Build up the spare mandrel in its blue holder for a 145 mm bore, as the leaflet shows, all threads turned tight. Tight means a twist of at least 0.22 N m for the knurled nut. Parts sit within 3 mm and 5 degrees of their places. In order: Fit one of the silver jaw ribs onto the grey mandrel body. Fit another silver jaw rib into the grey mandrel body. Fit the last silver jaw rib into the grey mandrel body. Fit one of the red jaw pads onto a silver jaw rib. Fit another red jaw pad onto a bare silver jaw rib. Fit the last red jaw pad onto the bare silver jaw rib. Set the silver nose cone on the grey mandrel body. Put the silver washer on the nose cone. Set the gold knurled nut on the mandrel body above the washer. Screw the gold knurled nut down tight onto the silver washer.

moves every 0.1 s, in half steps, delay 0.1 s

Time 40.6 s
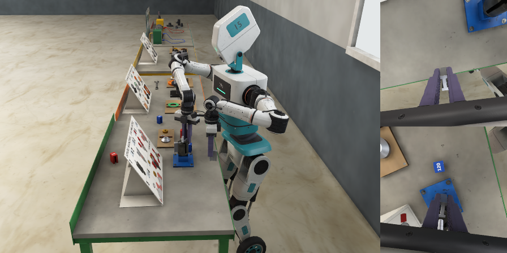C525 R496725672499600500588501453015e481633741 L525714621500600500503500600016e593657591

R498508501
R498506501
R500500500500500500500
hold
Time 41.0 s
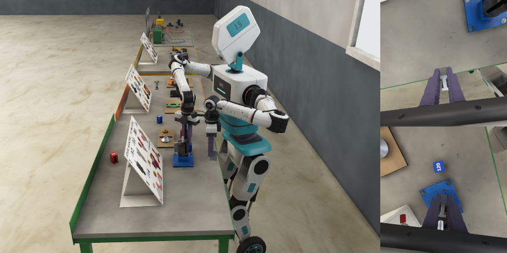C525 R496726672499600500588501453015e481634741 L525714621500600500503500600016e593656591

hold
hold
hold
hold
R498500501500500500515
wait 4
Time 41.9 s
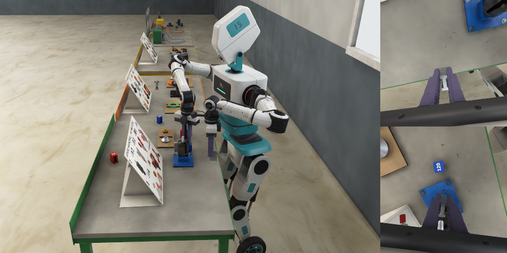C525 R496726672500600500588500453015e481634741 L525714621500600500503500600016e593657591

hold
hold
R502492499 L496496505500494500500
R500480500 L491494512500484500500
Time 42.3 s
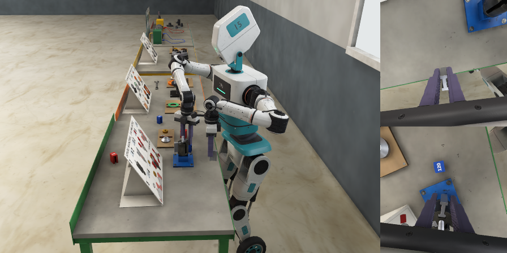C525 R495726672499600500588500453030e481634741 L525714621500600500503500600016e593657591

R499458503 L482490521500468500500
R497432504 L471484531500448500500
R487418518 L468480538500432500500
R467416540 L466480539500422500500
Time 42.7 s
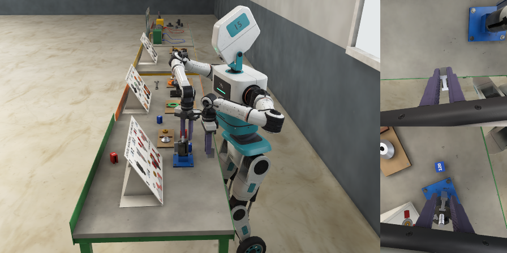C525 R495716672499600500588501453030e482629744 L521712625500600500478500598016e587655591

R454424561 L466482539500416500500e449480507
R444434573 L466482539500412500500
R440440578 L468482538500412500500
R438442579 L470484537501412502500
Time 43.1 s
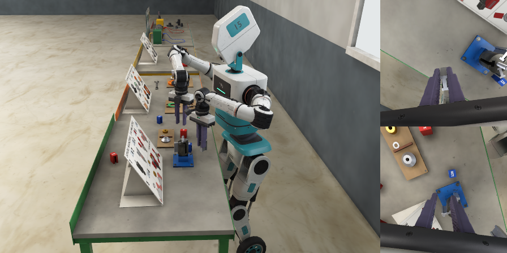C525 R486699684499600499588500453030e479622759 L513708633500600500425500566016e575652592

R438444579 L469484535501412502500
R438442579e500486572 L467482536501414502500e455476517
R438442579e505488568 L465480540500414500500e452472521
R438442579e506494562 L464480542500412500500e450474525
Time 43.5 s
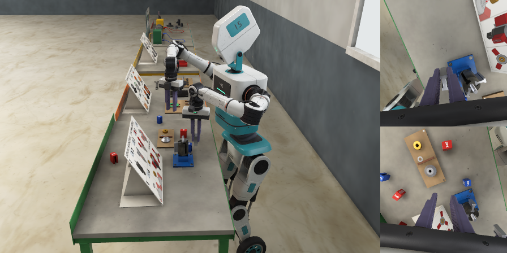C525 R472686702500600499588500453030e477619777 L506704641500600500400500506016e564648596

R444448573502500499500e506496554 L462494543501424502500e452482524
R451454565 L464516542501442502500
R462464548 L475530529501466502500
R475478529 L489530513501486502500
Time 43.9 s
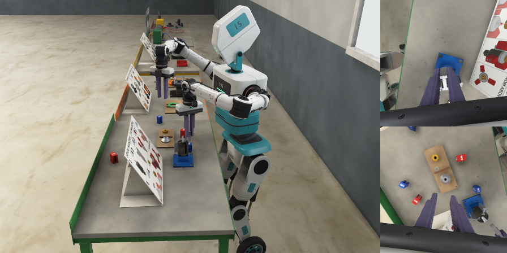C525 R459675718500600499588500453030e478618790 L498704651500600499413500451016e553644601

R488488516 L499522503
hold
hold
R498500501
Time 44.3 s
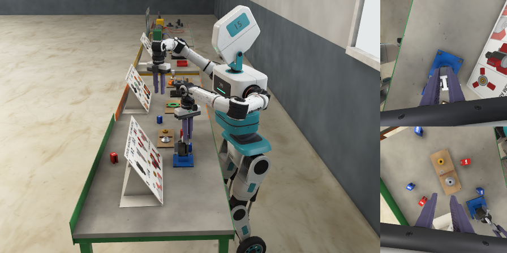C525 R456671722500600500588500453030e479618793 L497709653500600500416500446016e551646602

L500500500
L500502500500498500500
L500506500
L500508500
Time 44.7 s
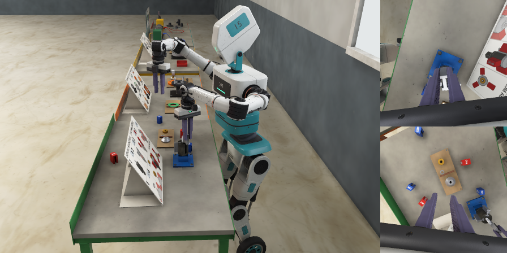C525 R456671722500600500588500453030e479618792 L496709653500600500416499446016e551646602

L500510500
L500510500
L500510500
L500510500
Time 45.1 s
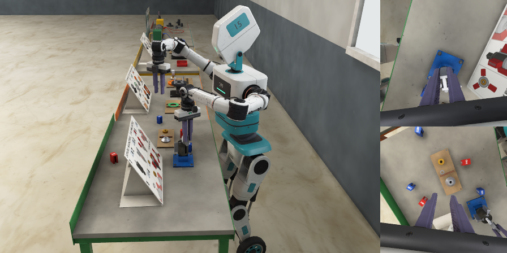C525 R456671722500600500588500453030e479618792 L496711653500600500416500445016e551647601

L500510500
L500508500
L500508500
L500510500
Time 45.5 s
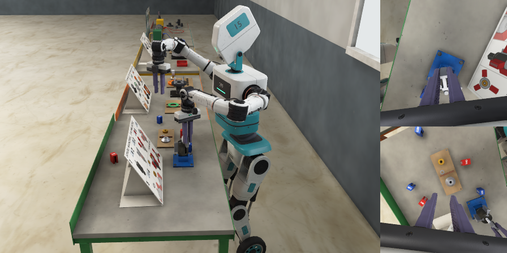C525 R456671722500600500588500453030e479618792 L496714653500600500416499445016e551648601

L500510500
L500510500
L500510500
L500510500
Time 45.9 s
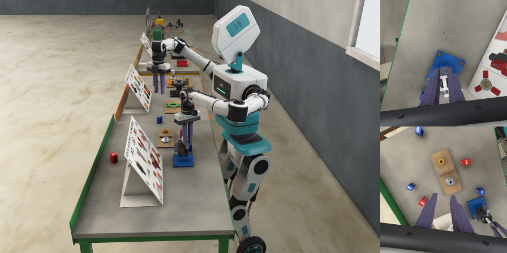C525 R456671722500600500588500453030e479618792 L496716653500600500416500445016e551649601

L500508500
L500508500
L500510500
L500510500
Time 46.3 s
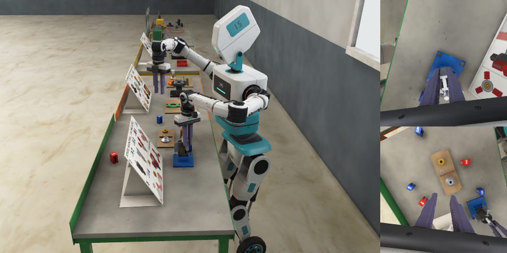C525 R456671722500600500588500453030e479618792 L496718653500600500416500445016e551650601

L500510500
L500510500
L500510500
L500508500
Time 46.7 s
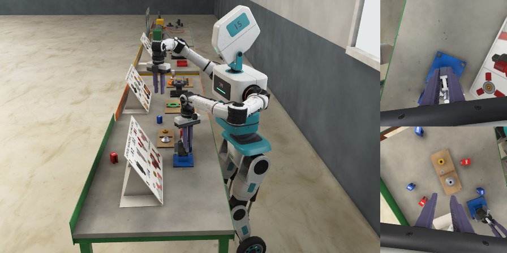C525 R456671722500600500588500453030e479618792 L496721653500600500416500445016e551652601

L500508500
L500510500
L500510500
L500510500
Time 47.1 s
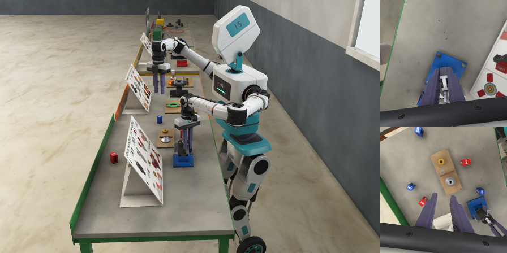C525 R456671722500600500588500453030e479618792 L496723653500600500416500445016e551653601

L500510500
L500510500
L500506500
hold
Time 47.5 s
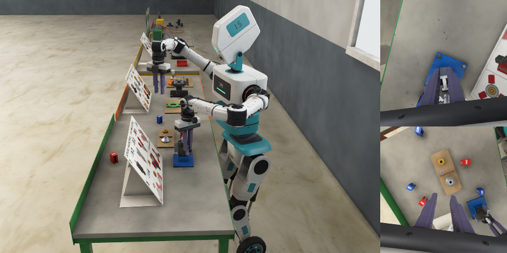C525 R456671722500600500588500453030e479618792 L496725653500600500416500445016e551654601

hold
L500500500
hold
hold
hold
L500500500500500500515
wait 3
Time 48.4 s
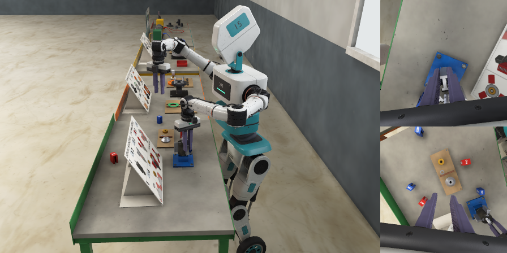C525 R456671722500600500588500453030e479618792 L496725653500600500416500445017e551654601

hold
R498500508 L500490500
R493500520 L500476500
R484500538 L499448503
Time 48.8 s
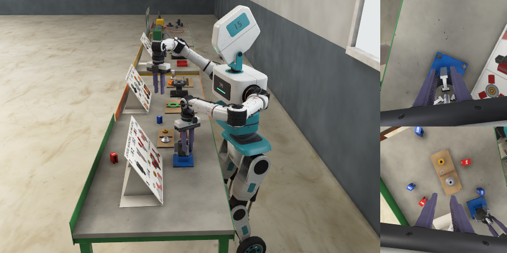C525 R456671723500600500588500453030e479618793 L496724653500600500416500445031e551653601

R478500553 L496424509499504498533
R477500562 L482424542499524498500
R477500562 L466442575500548500500
R480500547 L461464596500568500500e425474563
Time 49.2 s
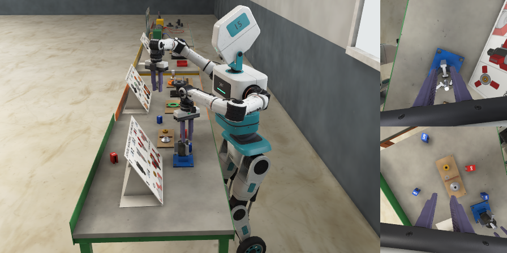C525 R451671733500600500588500453030e479621801 L495710657500600500412500452031e548647604

R488500529 L465482603500580500500
R494500514 L471492602500586500500
L478500598500588500500
L485506594500588500500
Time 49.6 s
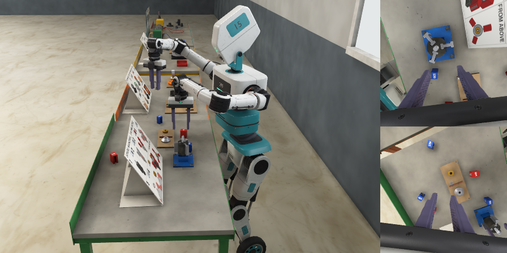C525 R448671741500600500588500453030e480623806 L487705679500600500400500508064e531644619

L488510593503586501500
L493516592503586501500e462510564
L498520594501588502500e465508569
L506526595501588502500e466514573
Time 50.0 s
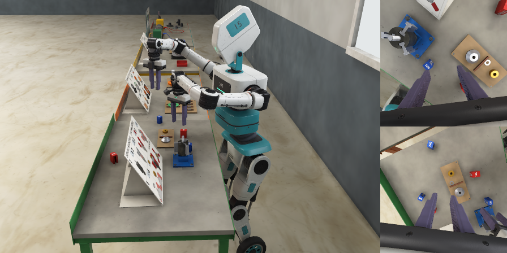C525 R448671741500600500588500453030e480623806 L484707699500600500427500568064e520646634

L509532597501586502500
L516538601501584502500
L520544601500580500500
L519556581500560500500
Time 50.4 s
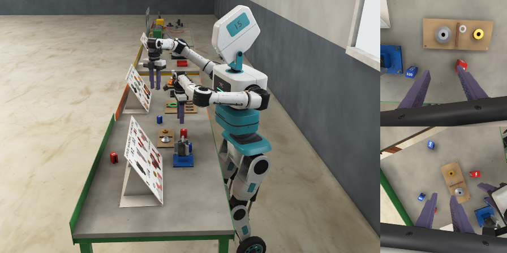C525 R448671741500600500588500453030e480623806 L486714721500600500485500599064e513651651

L514564556503534501500
L505556527503516501500
L502538508
L501520502
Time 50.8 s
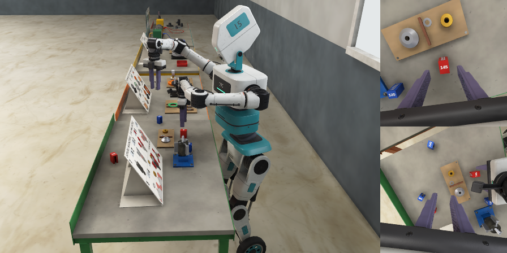C525 R448671741500600500588500453030e480623806 L489727734500600500517500599064e511658662

hold
hold
hold
L500510500500500500484
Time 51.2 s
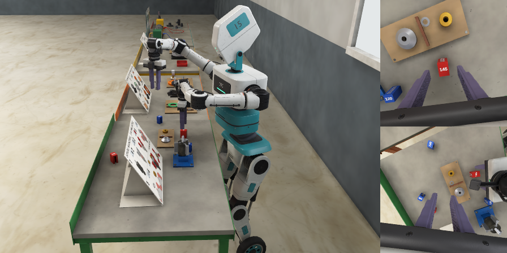C525 R448671741500600500588500453030e480623806 L489729734500600500517500599064e511659662

L500524500e499506503
L499542498500498500500e499510503
Re504494498 L499550498e499522503
L500542500500500500500
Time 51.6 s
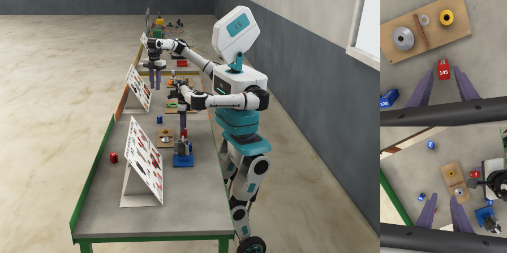C525 R448672741500600500588500453030e480623806 L489736734500600500516500599048e511661663

L500530500500500500460
L500516500500500500460
L500506500500500500472
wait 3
R493510492500502500533 L500492500
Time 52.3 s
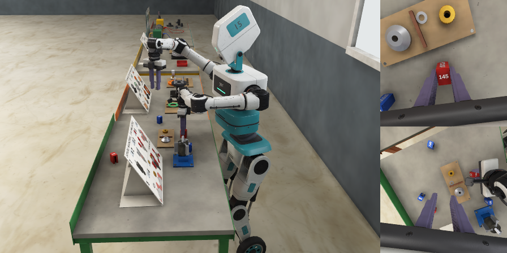C525 R448671741500600500588500453030e481622806 L489741734500600500516500599028e511664663

R486522483500506500500 L499474498
R475538470500510500500 L496446484
R463554456500516500500 L493426463500498500500
R454572445500524500500 L488430431500496500500
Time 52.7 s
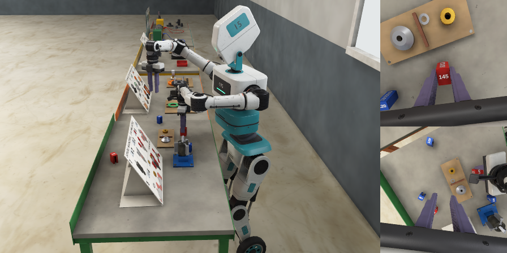C525 R445676737500600500586500449036e479623803 L489735733500600500516500599028e511662661

R451580438500530500500 L485444404500494500500e518464415
R447584435501532502500 L482452391500492500500
R446584434499534503500 L481454390499490498500
R447582435499534503500 L483454389499488498500
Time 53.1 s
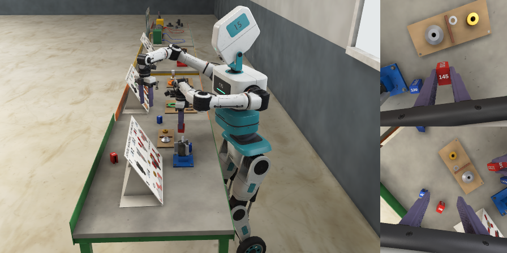C525 R435693724501600501574500432063e472630788 L486722714499600501512499599028e515654644

R447582435499532503500 L481454390500490500500
R447584435499530503500 L480456388499490498500
R449584439498526501500 L481456390499490498500
R461582453496518502500 L481456390498490501500e543476445
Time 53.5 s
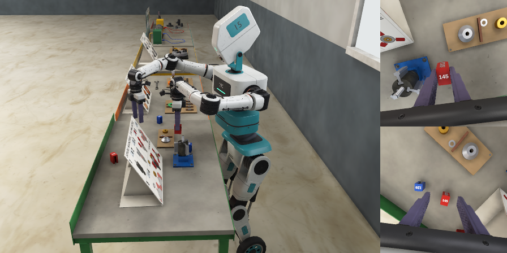C525 R423712710501600501555501416063e469641769 L482712689500600501503499600028e524651627

R478576471497508504500 L482460391498490501500
R489556488 L486484407
R494536497 L488510431500496500500
R497516499501502502500 L493526463
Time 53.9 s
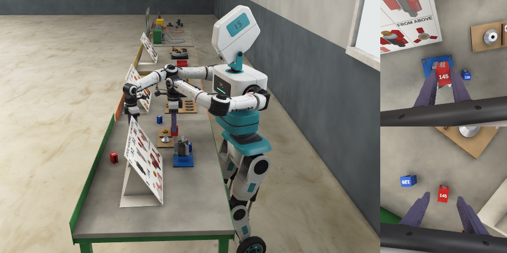C525 R418728703501600500548500412063e469652757 L478704666500600501497499600028e533648615

R500506500 L498528488
L500518500
hold
hold
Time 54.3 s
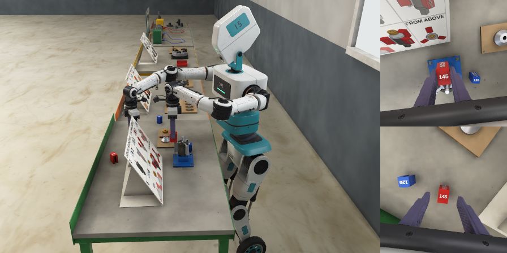C525 R417730703500600501547501412063e469653756 L477710661500600501496499600028e535651613

hold
L500500500
L498502501499500498500
L498506501
L500508500
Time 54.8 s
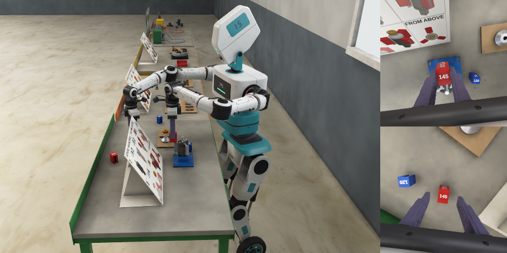C525 R417730703500600501547501412063e469653757 L477710661500600501496499600028e535651613

L500510500498500501500
L500510500
L500510500
L500510500
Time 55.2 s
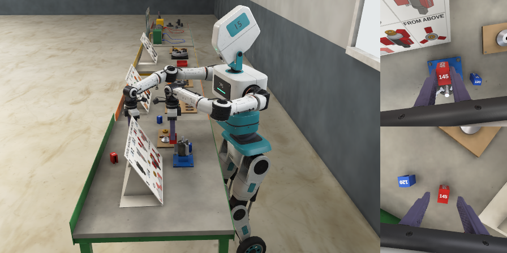C525 R417730703500600501547501412063e469653757 L477712661500600500496500600028e534652614

L500510500
L500510500
L500510500
L500510500
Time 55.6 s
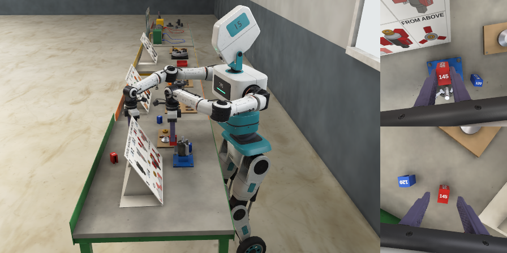C525 R417730703500600501547501412063e469653757 L477715661500600500496500600028e534654613

L500510500
L500510500
L500510500
L500510500
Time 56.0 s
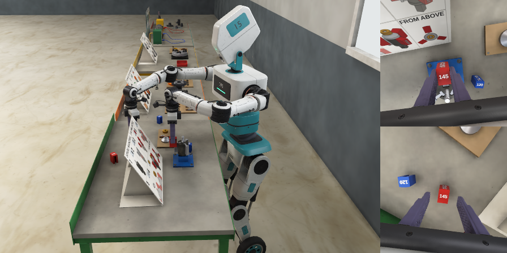C525 R417730703500600501547501412063e469653757 L477717661500600500496500600028e534655613

L500510500
L500510500
L500510500
L500510500
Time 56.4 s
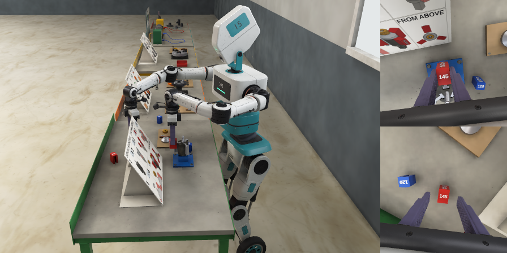C525 R417730703500600501547501412063e469653757 L477720661500600500496500600028e534656613

L500510500e500500500
L500510500e500500500
L501508502e500500500
L501510502
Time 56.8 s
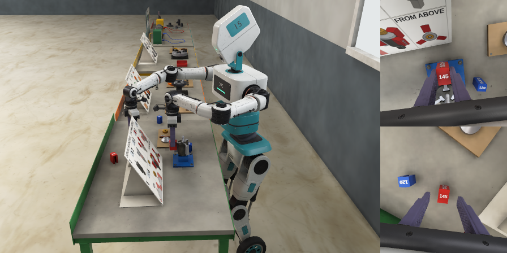C525 R417730703500600501547501412063e469653757 L477722661500600500496500600028e534657613

L500506500
hold
hold
R500512500500500500484
R500524500
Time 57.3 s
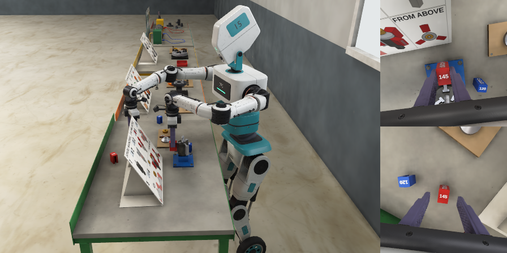C525 R417730703500600501547501412063e469653757 L477723661500600500496500600028e534657613

R498540501
R498550501498500501500
R500546500
R501532502500500500460 L500504500500500500515
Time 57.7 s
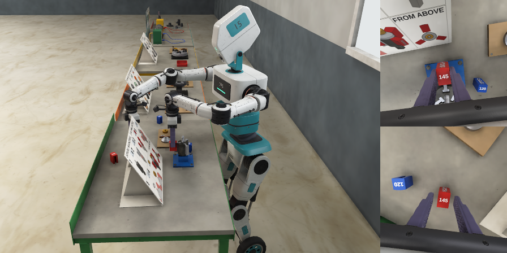C525 R417738703500600500547500412047e469657756 L477723661500600500496500600028e534657613

R500516500500500500460
R500506500500500500472
hold
hold
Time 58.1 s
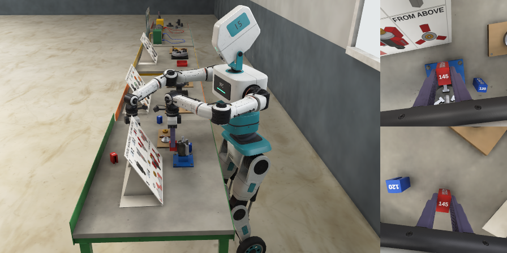C525 R417741703500600500547500412027e469659756 L477723661500600500496500600040e534657613

hold
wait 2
R500492500 L500486500
R502476499 L499468498
R513448495500498500500 L503440494
